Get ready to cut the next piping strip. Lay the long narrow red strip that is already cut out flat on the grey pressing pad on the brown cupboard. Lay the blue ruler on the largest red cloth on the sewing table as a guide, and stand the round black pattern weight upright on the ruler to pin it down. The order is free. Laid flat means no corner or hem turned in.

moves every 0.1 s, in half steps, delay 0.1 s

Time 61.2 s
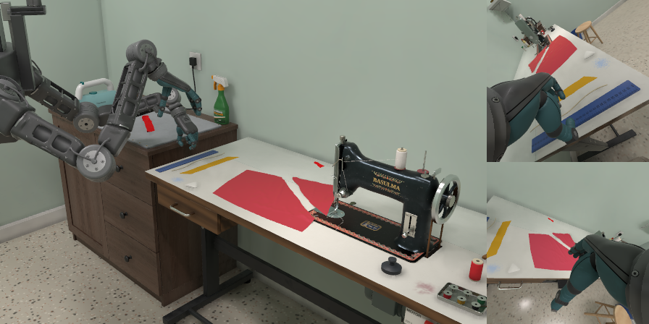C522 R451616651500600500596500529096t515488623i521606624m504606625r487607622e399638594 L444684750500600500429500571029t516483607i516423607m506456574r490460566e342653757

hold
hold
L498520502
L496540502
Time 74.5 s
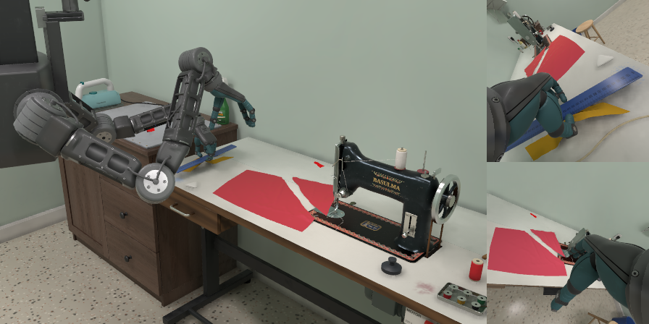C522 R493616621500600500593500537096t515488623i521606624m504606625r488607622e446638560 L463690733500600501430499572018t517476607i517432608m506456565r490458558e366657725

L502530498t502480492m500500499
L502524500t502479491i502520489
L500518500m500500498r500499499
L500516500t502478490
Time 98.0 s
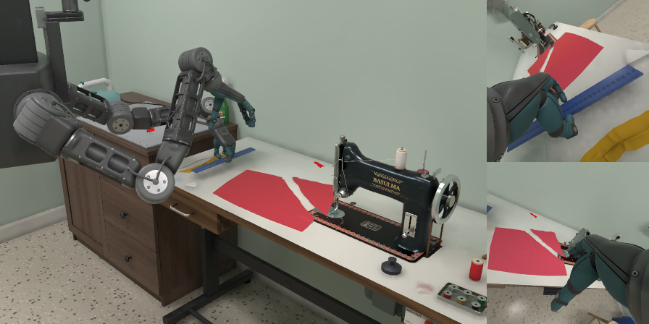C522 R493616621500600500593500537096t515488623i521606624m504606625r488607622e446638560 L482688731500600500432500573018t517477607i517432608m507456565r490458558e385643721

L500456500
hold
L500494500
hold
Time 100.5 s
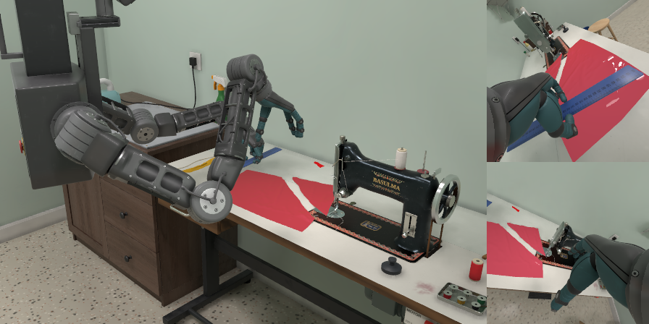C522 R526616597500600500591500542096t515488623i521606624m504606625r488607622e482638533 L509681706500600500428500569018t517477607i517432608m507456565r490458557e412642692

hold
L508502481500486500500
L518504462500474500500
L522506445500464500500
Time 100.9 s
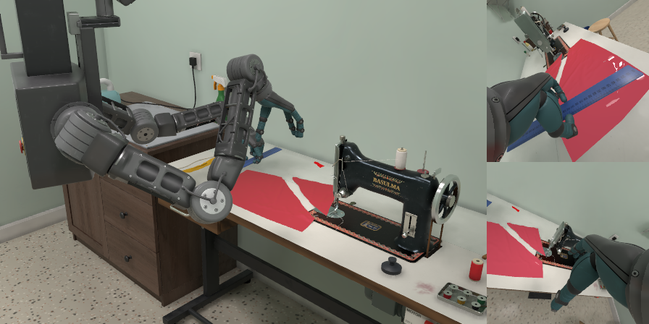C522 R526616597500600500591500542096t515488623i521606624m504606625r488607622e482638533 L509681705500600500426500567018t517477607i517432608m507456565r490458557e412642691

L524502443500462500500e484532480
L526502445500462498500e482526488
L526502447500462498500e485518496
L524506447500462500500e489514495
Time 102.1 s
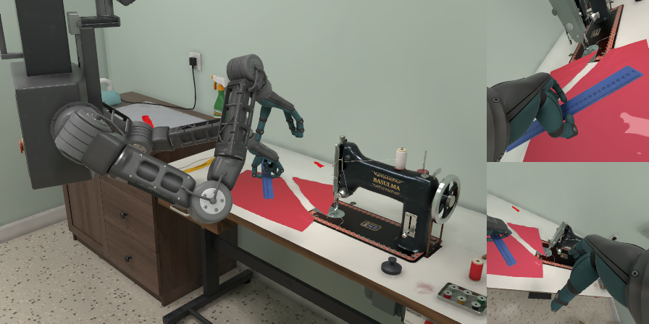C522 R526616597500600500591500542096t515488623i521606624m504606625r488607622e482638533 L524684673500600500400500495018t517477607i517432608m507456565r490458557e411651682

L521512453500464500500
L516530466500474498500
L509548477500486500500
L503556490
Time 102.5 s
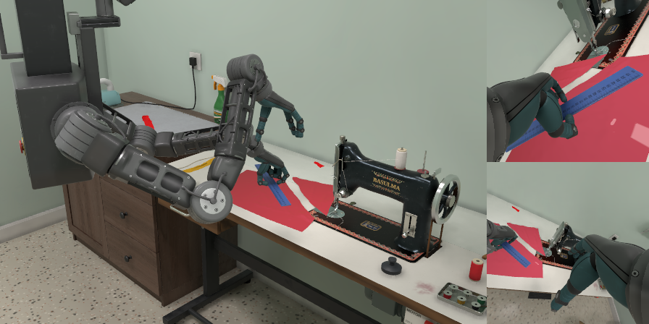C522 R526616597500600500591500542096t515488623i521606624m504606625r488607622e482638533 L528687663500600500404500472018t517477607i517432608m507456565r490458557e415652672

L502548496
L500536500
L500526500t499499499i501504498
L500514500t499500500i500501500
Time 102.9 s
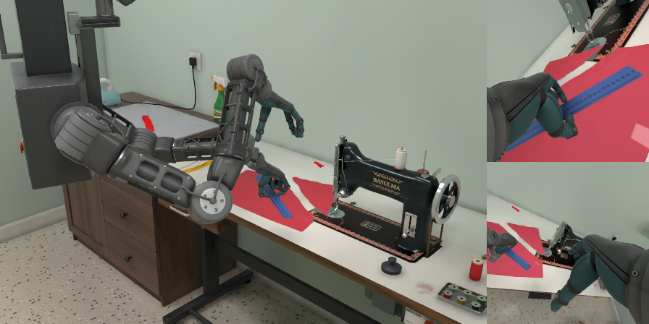C522 R526616597500600500591500542096t515488623i521606624m504606625r488607622e482638533 L528696662500600500405500470018t517477607i517432608m507456565r490458557e415653670

Lt500501500i500499500
Lt500503500i499496500
Lt500506500i499494500
Lt500505500i499493500m500501504r500501504
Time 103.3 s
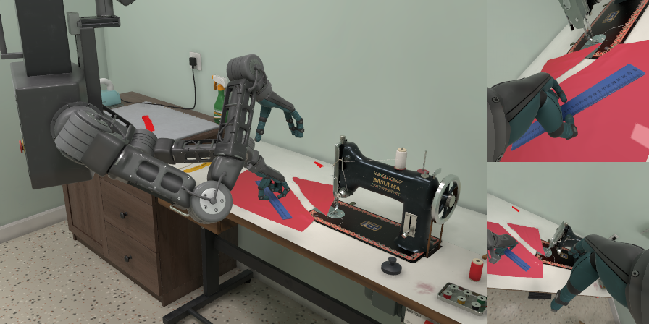C522 R526616597500600500591500542096t515488623i521606624m504606625r488607622e482638533 L528698662500600500405500470020t516478607i517431608m507456565r490458557e415653669

Lm500500506r500501505
Lm500500506r500501506
Lm500500505r500501505
Lm500501504
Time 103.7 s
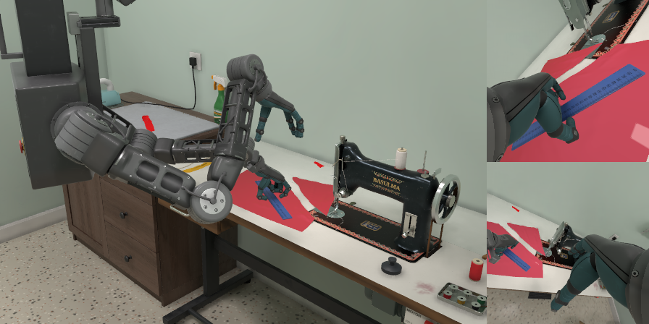C522 R526616597500600500591500542096t515488623i521606624m504606625r488607622e482638533 L528698662500600500405500470028t516483607i516424608m507456570r490459562e415653669

hold
Lr500500501
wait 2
L500484500
L500466500
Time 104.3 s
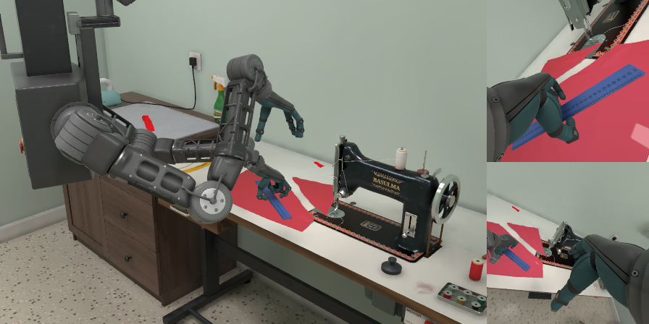C522 R526616597500600500591500542096t515488623i521606624m504606625r488607622e482638533 L528698662500600500405500470027t516483607i516424608m506457574r490460566e415653669

L502448500
L500440500
L500444500
L500454502
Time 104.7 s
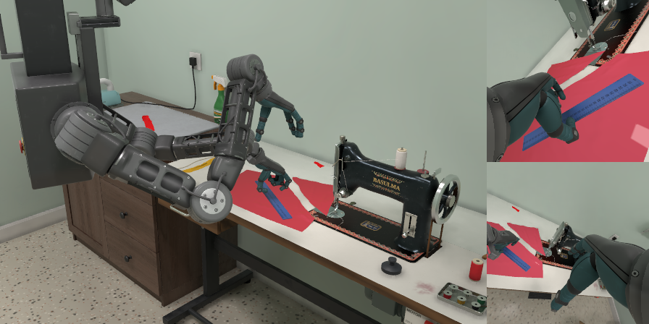C522 R526616597500600500591500542096t515488623i521606624m504606625r488607622e482638533 L528689662500600500405500470027t516483607i516424608m506457574r490460566e415652671

L500474502
hold
hold
hold
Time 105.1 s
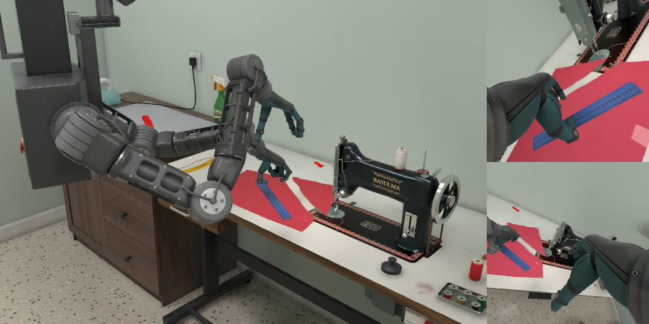C522 R526616597500600500591500542096t515488623i521606624m504606625r488607622e482638533 L528683662500600500405500470027t516483607i516424608m506457574r490460566e416651671

Lt500500501i500499502m500500501
Lt501504508i500493510m499499512
Lt501513515i502482516m498490532
Lt498524515i505475513m499461546
Lt499524508i507480506m501440537
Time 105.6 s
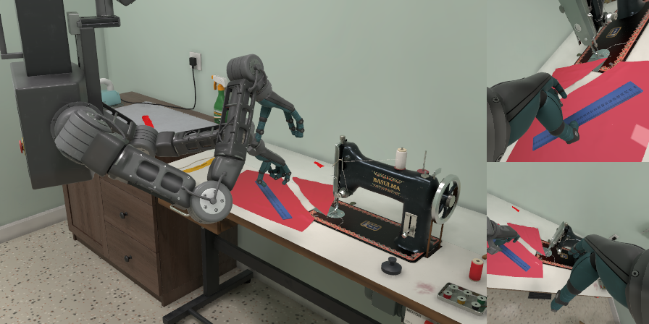C522 R526616597500600500591500542096t515488623i521606624m504606625r488607622e482638533 L528683662500600500405500470045t517491619i517410622m505453597r490460566e416651671

Lt499515502m502455518
Lt500506499i503497500m501474502
Lt499503500m500489500
hold
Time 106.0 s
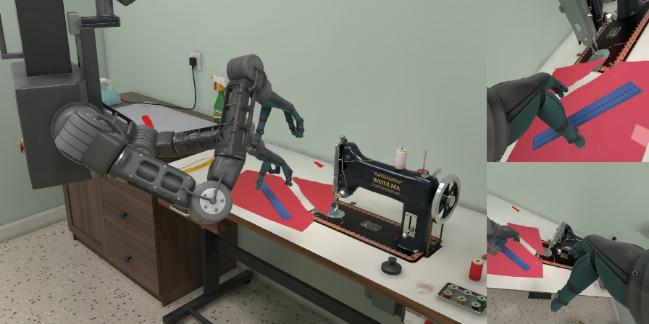C522 R526616597500600500591500542096t515488623i521606624m504606625r488607622e482638533 L528683662500600500405500470096t516511623i523394624m506399625r490460566e416651671

hold
hold
L481500490t500486502i500512501m500512500
L459500481t500484502e472522515
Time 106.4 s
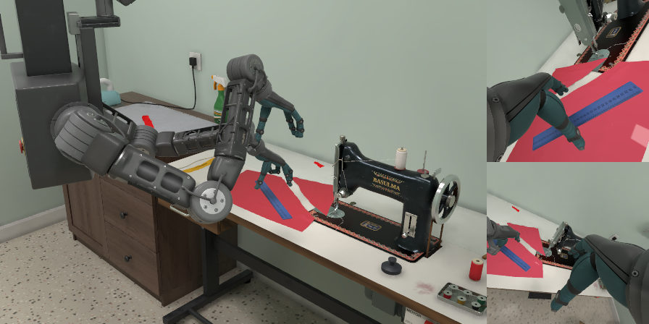C522 R526616597500600500591500542096t515488623i521606624m504606625r488607622e482638533 L528683662500600500405500470096t515512623i523395625m506394626r490460566e416651671

L436502469i500512500m500511499e458526533
L425502464i500510499m500511499e452526536
L432500468500500500500t500492500i500511500m500512500e455526527
L446500472i500512500m500512500e466516522
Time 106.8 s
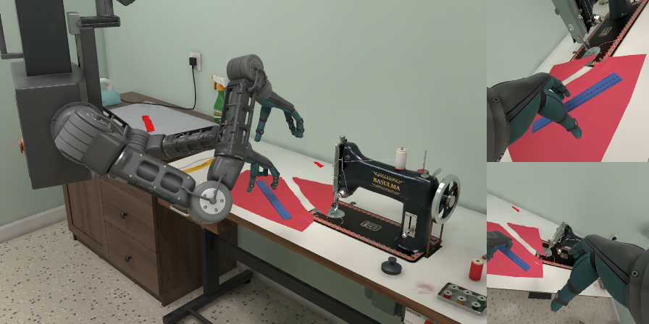C522 R526616597500600500591500542096t515488623i521606624m504606625r488607622e482638533 L516683656500600500405500470069t515495627i523413625m506411625r490460566e409656676

L470500483t500500498i500512500m500512500e484506516
Lt500493499i500505500m500510500
Lt500490500i500505500m500505500
L500500500t500489500m500503500
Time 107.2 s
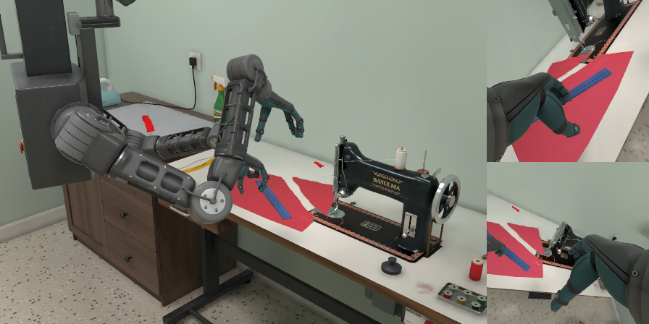C522 R526616597500600500591500542096t515488623i521606624m504606625r488607622e482638533 L510683653500600500405501470049t515489625i523424625m506425625r490460566e404658680

Lt500499500i500503500m500502500
Lt500496499i500504499m500505499r500500498
Lt500498500i500501500m500501500r499500500 B501498499
Lt500493499i500502500m500501500r500500499 B504491496
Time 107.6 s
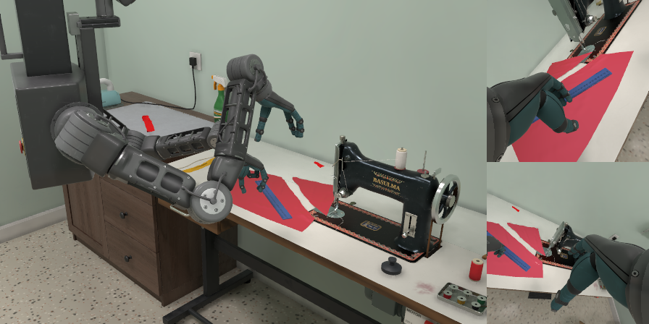C522 R526616597500600500591500542096t515488623i521606624m504606625r488607622e482638533 L510683653500600500405500470038t515482624i523428625m506429625r490460565e404658680

Lt500499500i500498500m500498500r500500501 B507481491
Lm500498500 B511469486
B515459481
B520451478
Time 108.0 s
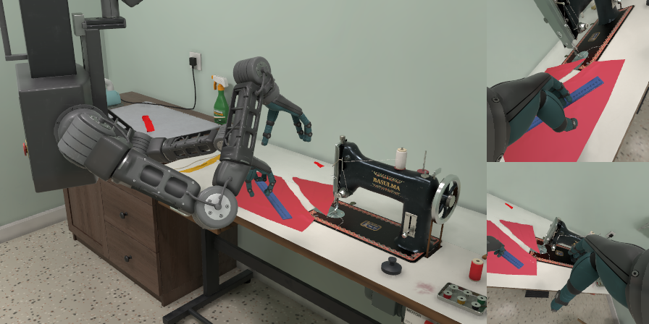C522 R532617587500600500592500539096t515488623i521606624m504606625r488607622e486638526 L518684644500600500404500472037t515479624i523427625m506427625r490460566e411658674

L504498498 B523444474
B526438472
B528435470
B531434469
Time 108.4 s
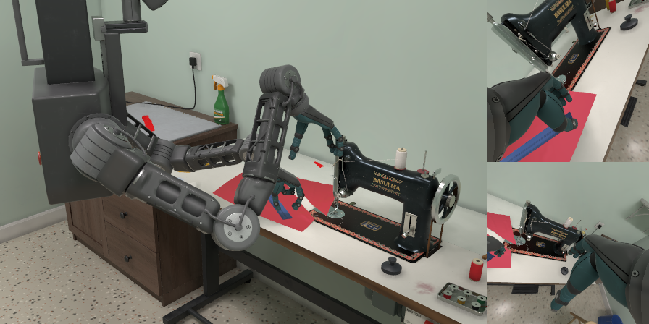C522 R550617558500600500595500533096t515488623i521606624m504606625r488607622e499638503 L540683616500600500402500479038t515479624i523427625m506427625r490460566e434658655

B533435469
B533437470
B532441472
B531447474
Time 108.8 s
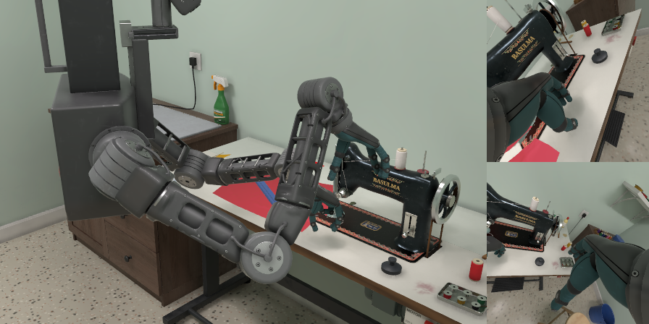C522 R570616525500600500597500525096t515488623i521606624m504606625r488607622e513638474 L565683583500600500401500488038t515479624i523427625m506427625r490460566e462658632

B528454477
B524462480
B519471485
B513481490
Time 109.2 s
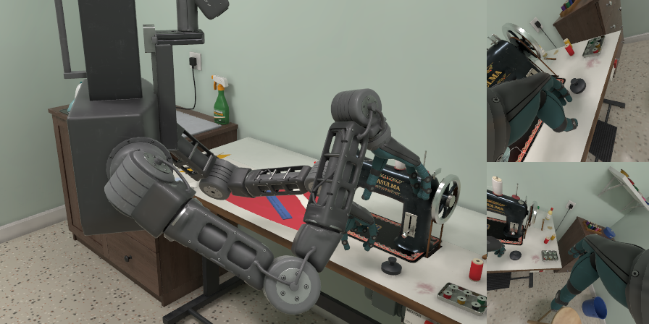C522 R583616501500600500598500518096t515488623i521606624m504606625r488607622e524638452 L582683559500600500400500494038t515479624i523427625m506427625r490460566e483658613

B506490495
hold
hold
hold
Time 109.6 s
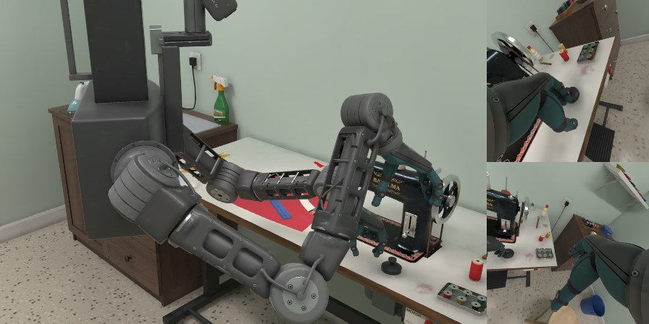C522 R585616496500600500599500517096t515488623i521606624m504606625r488607622e527638445 L585683554500600500400500495038t515479624i523427625m506427625r490460566e490658607

hold
hold
hold
hold
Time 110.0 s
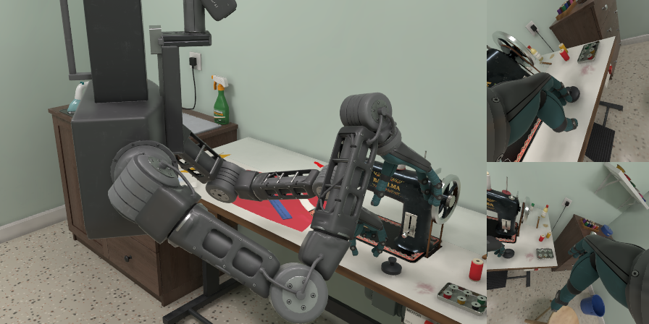C522 R585616496500600500599500517096t515488623i521606624m504606625r488607622e527638446 L585683554500600500400500495038t515479624i523427625m506427625r490460566e489658607

L520492498500494500500
L541482493500486500500
L565470490500478500500
L575466489500476500500
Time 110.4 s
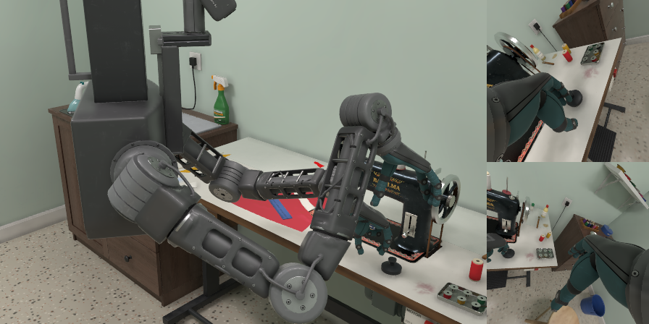C522 R585616496500600500599500517096t515488623i521606624m504606625r488607622e527638446 L590681554500600500401500489038t515479624i523427625m506427625r490460566e492656604

L569468490500476500500
L553476492502482500500
L530486497502488500500
hold
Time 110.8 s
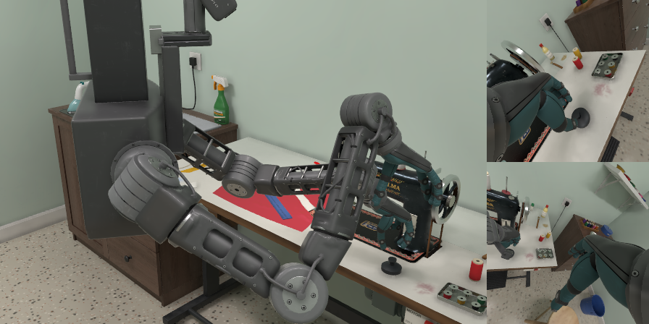C522 R586616496500600500599500517096t515488623i521606624m504606625r488607622e527638446 L602676552499600500403499475038t515479624i523427625m506427625r490460566e502647594

hold
hold
hold
L502520504
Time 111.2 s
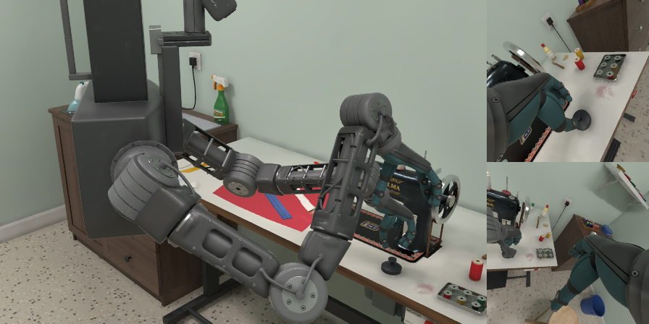C522 R585616496500600500599500517096t515488623i521606624m504606625r488607622e527638446 L603675552500600500404500474038t515479624i523427625m506427625r490460566e503646593

L501542508
L499556510498502498500
L497552508
L501546506
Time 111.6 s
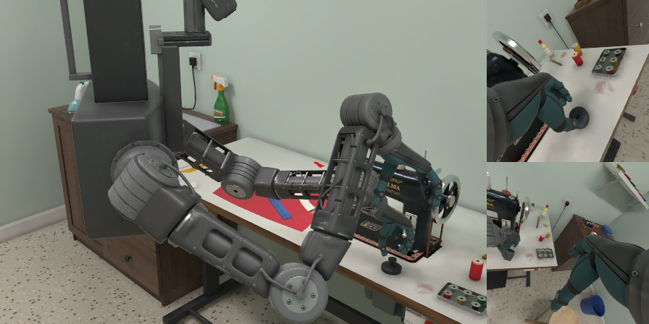C522 R585616496500600500599500517096t515488623i521606624m504606625r488607622e527638446 L603683553500600500403500474038t515479624i523427625m506427625r490460566e501648593

L500536502
L502520498
L500508500
hold
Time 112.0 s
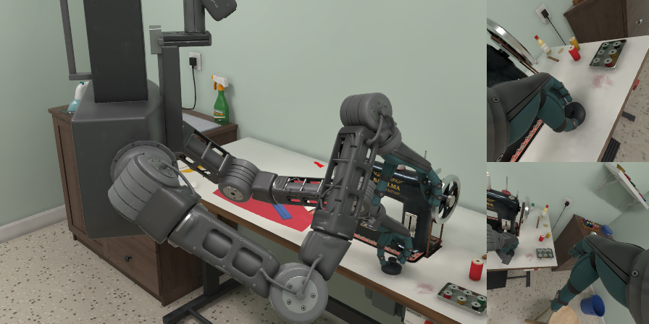C522 R585616496500600500599500517096t515488623i521606624m504606625r488607622e527638446 L603689554500600499403500475038t515479624i523427625m506427625r490460566e500650593

hold
hold
Lt500495500i500504500m500504500
hold
Lm500504500
